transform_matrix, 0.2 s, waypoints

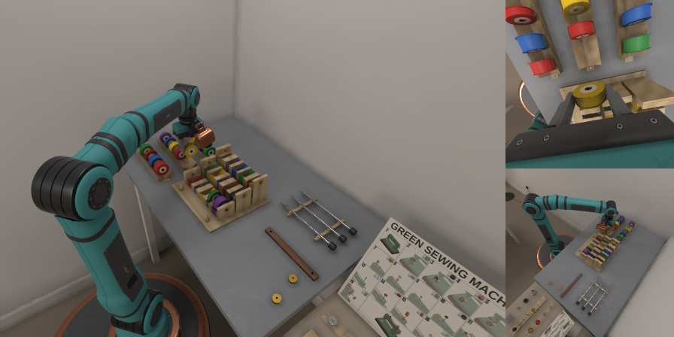R 302 436 134, 0 1 -100, 92 39 0, 55. Camera 246 -585 811, 24 76 -61, 96 -26 6
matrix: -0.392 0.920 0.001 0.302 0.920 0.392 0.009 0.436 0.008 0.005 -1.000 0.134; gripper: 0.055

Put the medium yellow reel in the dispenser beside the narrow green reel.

matrix: -0.392 0.920 0.004 0.319 0.920 0.392 0.002 0.370 0.001 0.005 -1.000 0.136; gripper: 0.045
